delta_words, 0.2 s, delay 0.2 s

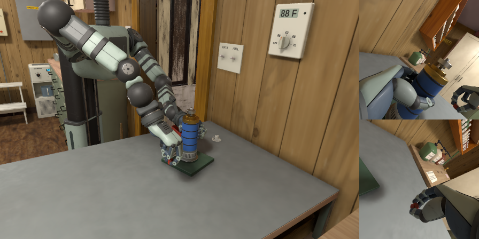R -11 360 590, 0 100 1, 84 0 -54, 8, tips 13 29 104, 20 51 105, 5 49 105, -9 36 47. L 53 345 764, -19 3 -98, -98 1 19, 52, tips 13 -7 105, 17 -71 106, 3 -71 105, -10 -70 102. Base. Camera 470, 2 37 93, 100 -4 0

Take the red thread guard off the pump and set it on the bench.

R left 19 down 75 near 52 cw 14 close 8t501511497i499494498m500497499r500500500 L right 0 tipaway 0 close 15t501477497i500512499m500506499r501503499 B500500500
